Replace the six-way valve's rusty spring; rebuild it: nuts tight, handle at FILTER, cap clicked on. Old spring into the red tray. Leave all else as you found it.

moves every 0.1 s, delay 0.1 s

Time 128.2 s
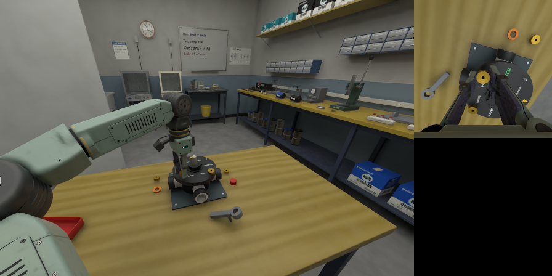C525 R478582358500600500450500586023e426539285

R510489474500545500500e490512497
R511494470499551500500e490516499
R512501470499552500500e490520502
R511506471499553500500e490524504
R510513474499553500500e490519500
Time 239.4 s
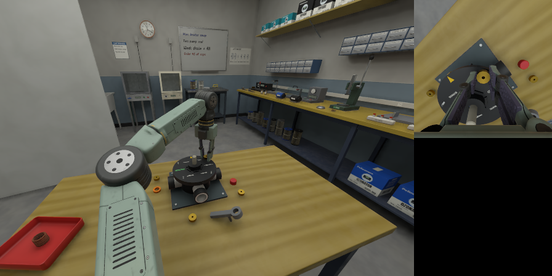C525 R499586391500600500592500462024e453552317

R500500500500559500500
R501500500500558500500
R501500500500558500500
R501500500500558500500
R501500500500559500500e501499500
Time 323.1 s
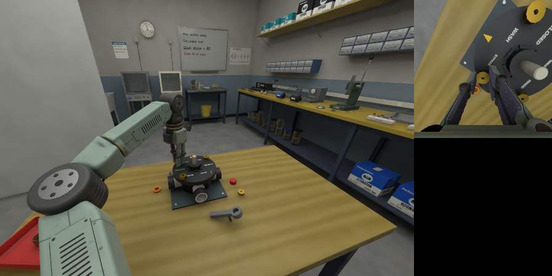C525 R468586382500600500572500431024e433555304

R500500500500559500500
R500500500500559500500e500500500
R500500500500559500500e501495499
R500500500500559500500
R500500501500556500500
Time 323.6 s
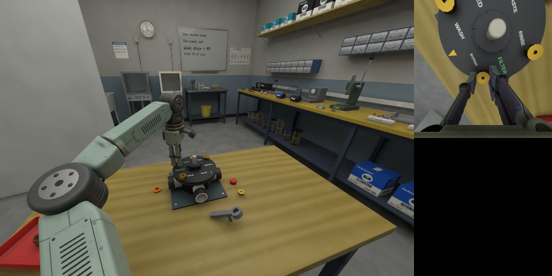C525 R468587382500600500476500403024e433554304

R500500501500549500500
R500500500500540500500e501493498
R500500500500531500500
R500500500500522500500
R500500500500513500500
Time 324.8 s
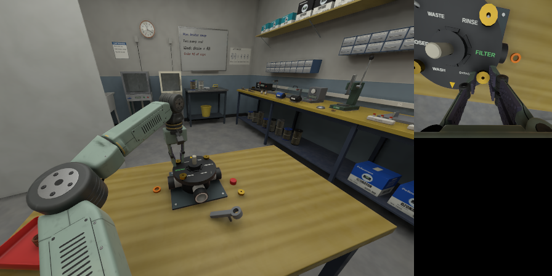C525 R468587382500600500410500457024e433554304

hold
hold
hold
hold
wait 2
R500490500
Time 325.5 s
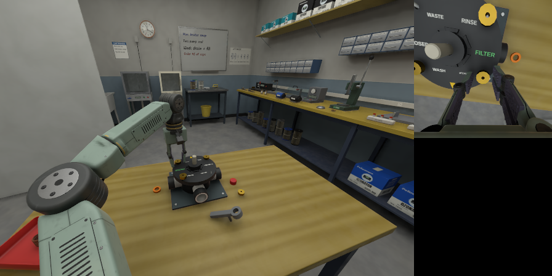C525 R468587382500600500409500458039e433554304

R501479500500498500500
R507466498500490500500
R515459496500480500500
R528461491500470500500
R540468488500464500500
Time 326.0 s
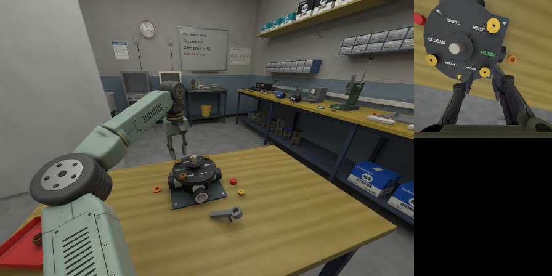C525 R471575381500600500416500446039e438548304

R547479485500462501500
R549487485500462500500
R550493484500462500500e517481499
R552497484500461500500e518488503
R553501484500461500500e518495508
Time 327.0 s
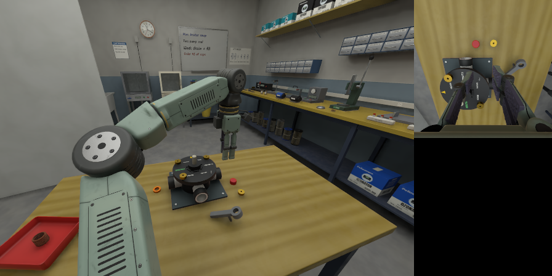C525 R517567367500600500527500404039e456537310

R528544491500461500500e504519513
R521547493500462500500e500520512
R514551495500463499500
R509547497500468499500e495518507
R503538499500478499500e495524509
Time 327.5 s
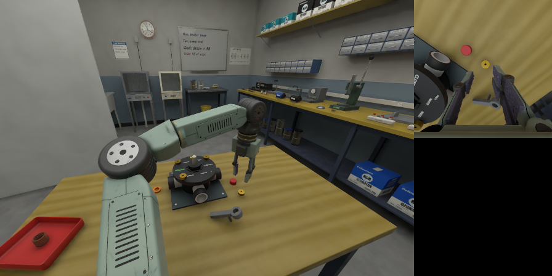C525 R534591362499600500585501447039e458546316

R502527500500487499500e496520507
R500513500e497510503
R500504499500498500500
hold
hold
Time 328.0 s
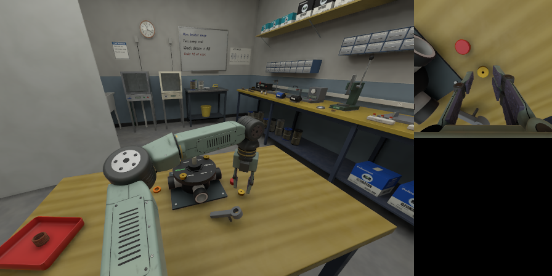C525 R535603361500600500595500467039e456553319

R499506500
R500512500
R500518500
R500517500
R500512500
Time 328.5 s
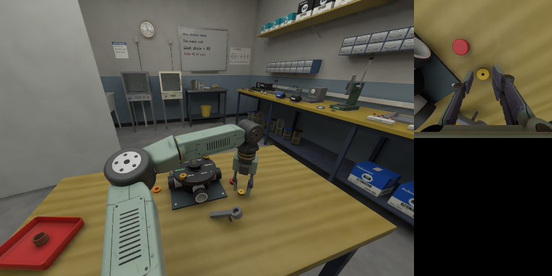C525 R535607361500600500595500468039e455555319

hold
R500500500
R500499500500500500480
hold
R500500500
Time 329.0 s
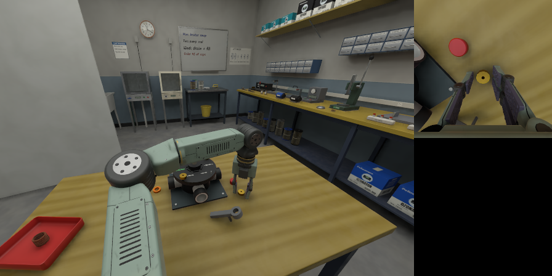C525 R535610361500600500595500468037e455556320

hold
hold
hold
hold
R500500500500500500494
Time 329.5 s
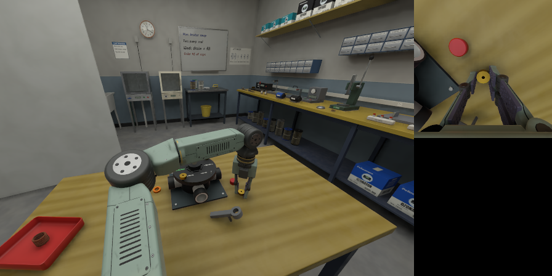C525 R535610361500600500595500468024e455556320

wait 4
R500497500
R500493500500498500500
R500481500500487500500
R499470500500474500500
R497461501500462500500e504477492
R494458501500454500500e503483494
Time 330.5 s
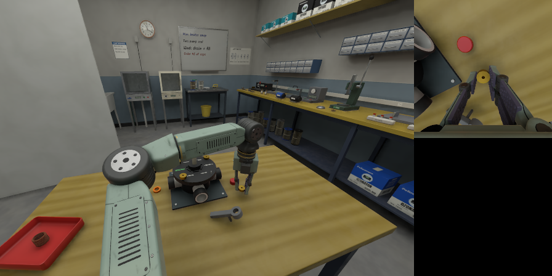C525 R535603361500600500599500485024e456551318

R490458502500450500500e502483492
R486461502500450500500e499488493
R478464504500449500500e494487490
R471471505499450500500e489487487
R463482506499449500500e483494487
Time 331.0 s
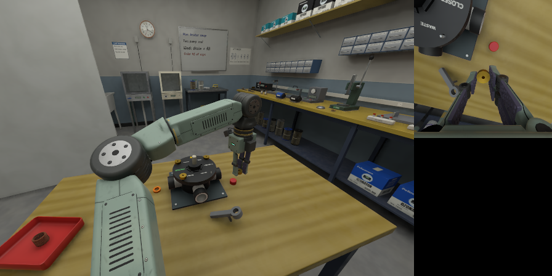C525 R529582362500600501576499565024e455543314

R460493506500450501500e479498486
R458502507500450501500e477497483
R461507507500454500500
R471511505500465500500
R483513503500478501500
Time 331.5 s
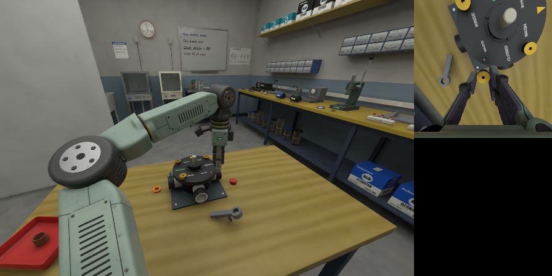C525 R511578365500600500506500600024e445540305

R492509501500489501500
R498503500500497500500
R500500500
hold
hold
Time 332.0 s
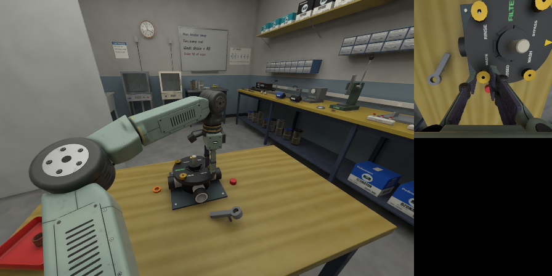C525 R504582366500600500478500598024e442540303

R500502500
R500504500
R500505500
R500505500
R500505500
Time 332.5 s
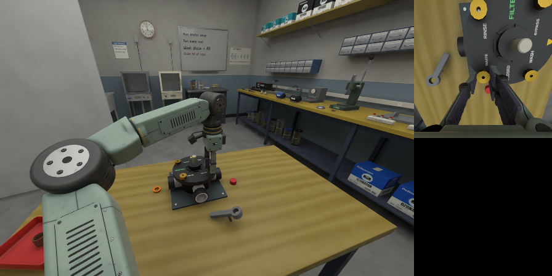C525 R504584366500600500478500598024e442541303

R500505500
R500503500
hold
hold
R499501500500505500500
R499501500500514500500
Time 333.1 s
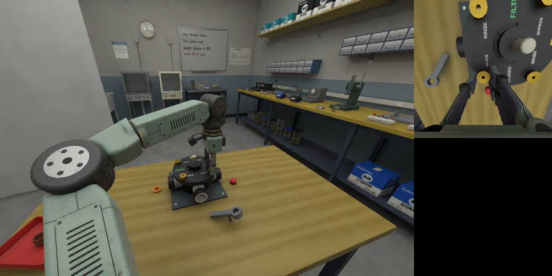C525 R504585366500600500478500598024e441541304

R499501500500532500500
R499501500500548500500
R499501500500557500500
R499501501500558500500e497520509
R499501501500559500500
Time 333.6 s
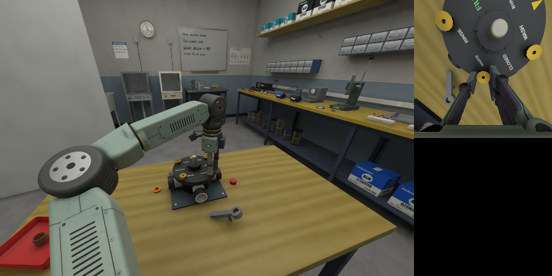C525 R504585366500600500538500593024e440546306

R499501501500559500500
R499501501500558500500
R500501501500558500500e500504502
R500501501500560500500
R500501501500559500500e500496498
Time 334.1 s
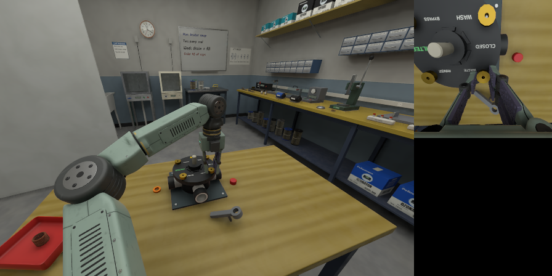C525 R504586366500600500599500514024e440553309

R500501501500558500500
R500501501500558500500e500502501
R500501501500558500500e500499500
R500501501500558500500
R501501501500559500500e500497498
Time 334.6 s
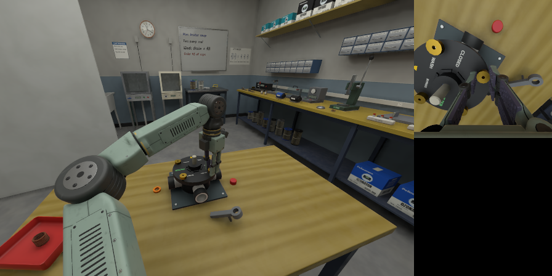C525 R504586366500600500562500422024e440553309

R501501500500558500500
R501501500500559500500e500501500
R501501500500559500500e500499500
R501501500500559500500
R501501500499559500500e500500500
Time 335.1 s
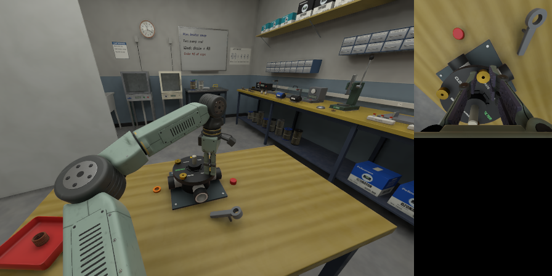C525 R504586366500600500464500407024e440553309

R500501500499558500500e500499499
R500501499500558500500e499500499
R500501499500559500500e499498498
R500501499500558500500
R500501499500551500500
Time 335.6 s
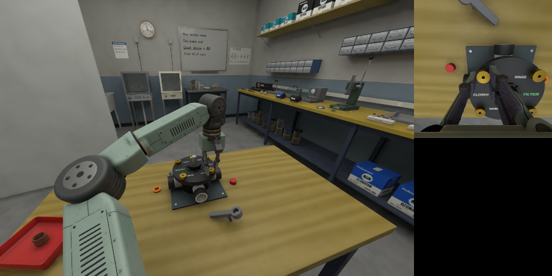C525 R504586366500600500401500483024e440553309

R500501499499539500500
R500501500499522500500
R500501500500509500500
hold
hold
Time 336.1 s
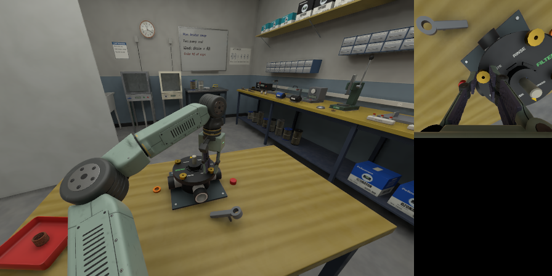C525 R504586366500600500408500540024e440556311

R500501500500494500511
R500501500500485500500
R500501500500468500500
R500500500500452500500
R499499500500444500500
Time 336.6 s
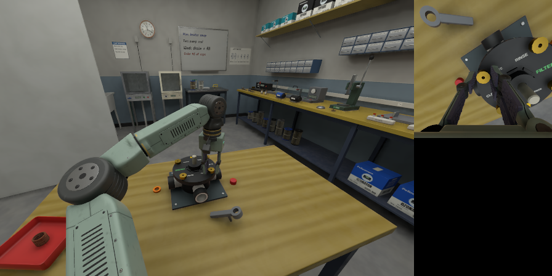C525 R504586366500600500402500519034e440555310

R499499500500441500500e500481491
R500500500500441500500
R500500500500441500500
R500500500500442500500
R499500500500442500500e500495497
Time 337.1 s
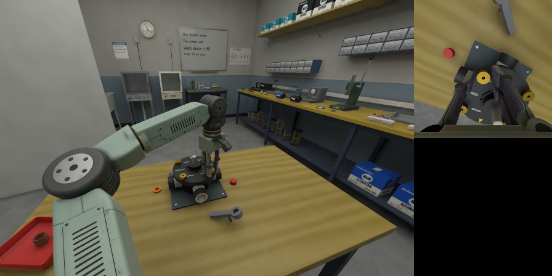C525 R504586366500600500433500426035e440546306

R500499500500441500500e500499499
R500500500500440499500e499504501
R500500500500441500500
R499500500500442500500e499501500
R499500500500442500500e499499499
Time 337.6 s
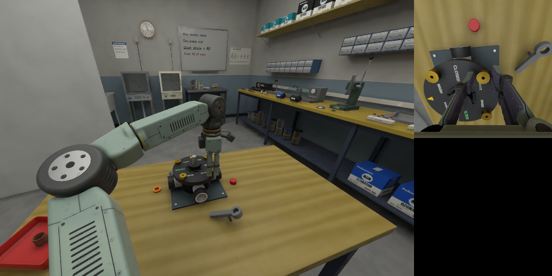C525 R504586366500600500530500405035e441544305

R500500500500441500500e499504502
R500500500500441501500
R501500500500442500500e500502501
R500500500500441500500e499500499
R500500500500442500500e498505502
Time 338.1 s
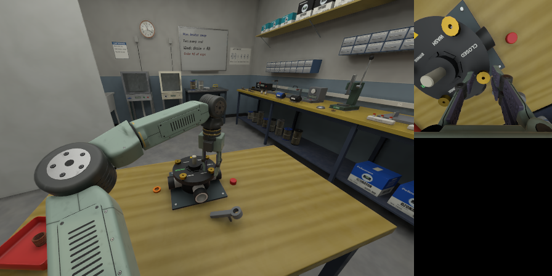C525 R504586366500600500597500477035e441544305

R499500499500441500500e500498499
R500500499500440500500e500500500
R500500500500441500500e501498499
R501500500500441500500e501500501
R500500500500442500500e500500500
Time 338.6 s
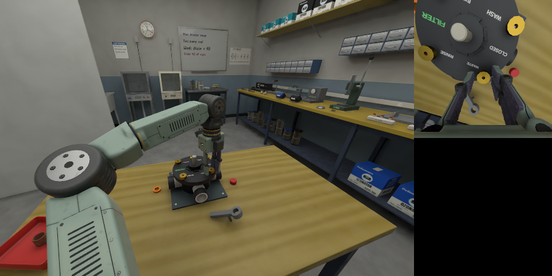C525 R504586366500600500568500573035e440544305

R500500500500444500500e501496499
R500500500500451500500e500501501
R500500500500462500484
R501500500500483500500
R500500500500505500500e500505503
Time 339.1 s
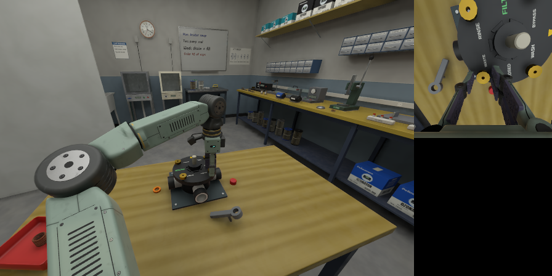C525 R504586366500600500486500599035e440544304

R500500500500530500500
R499501500500548500500
R500500500500557500500
R500500500500558500500
R500500500500558500500
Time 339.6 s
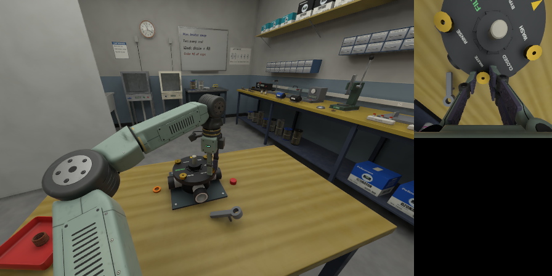C525 R504586366500600500539500592024e440549307

R500500500500558500500e500508504
R500500500500559500494e500503502
R500500500500559500500
R500500500500558500500e500500500
R499500500500558500500
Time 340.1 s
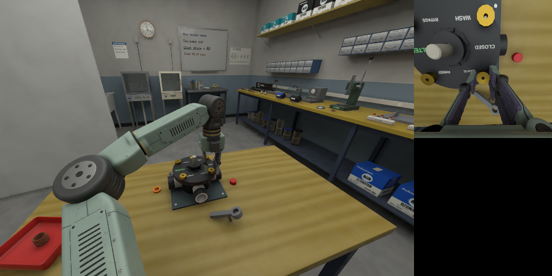C525 R504586366500600500599500513024e440554309

R499500500500559500500e500497498
R499500500500559500500e500497499
R500500500500558500500
R500500500500559500500e500500500
R500500500500559500500
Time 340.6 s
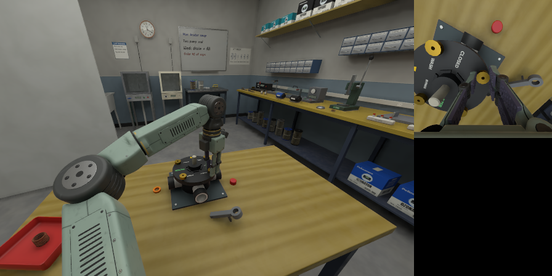C525 R504586366500600500562500422024e440554309

R500500500500559500500e500497498
R499500501500559500500e500497499
R500500501500559500500
R500500501500559500500e500500500
R500500501500558500500
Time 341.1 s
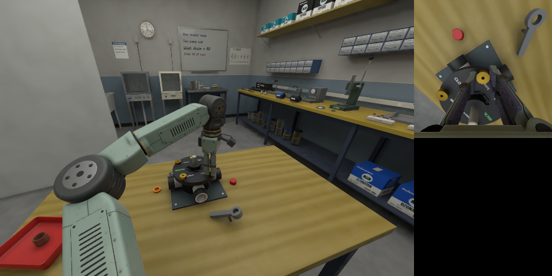C525 R504586366500600500463500407024e440554310

R500500501500559500500e500502500
R500500501500558500500e500498499
R500500500500558500500
R500500500500558499500e499496498
R500500500500550499500
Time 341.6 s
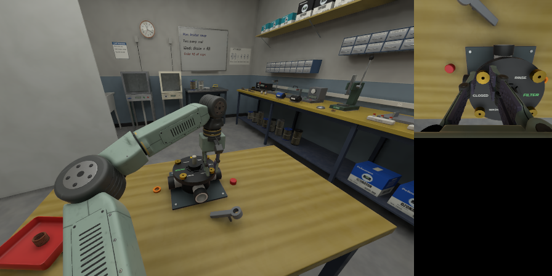C525 R504586366500600500401500483024e440554310

R500500500500538500500e500500500
R500500500500522500500
R500500500500509500500
hold
hold
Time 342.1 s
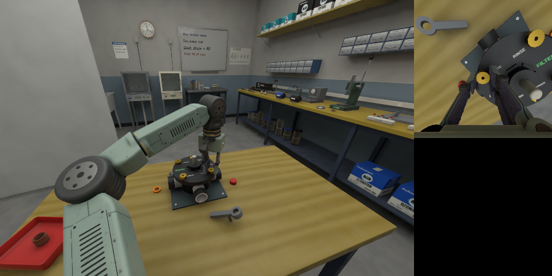C525 R504586366500600500408500539024e440554309

R500500500500494500511
R501500500500486500500
R500500500500468500500
R500500501500452500500
R500500500500444500500
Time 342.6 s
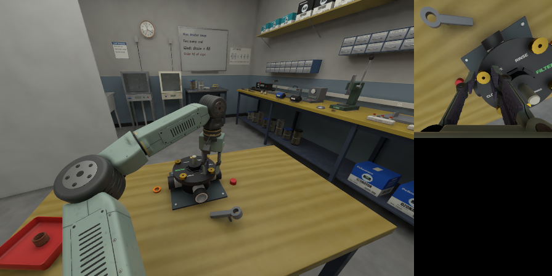C525 R504586366500600500402500519035e440552309

R500500500500443500500
R500500500500441500500
R500499501500441500500e501488493
R500500500500441500500e501493496
R499500500500442500500e499500499
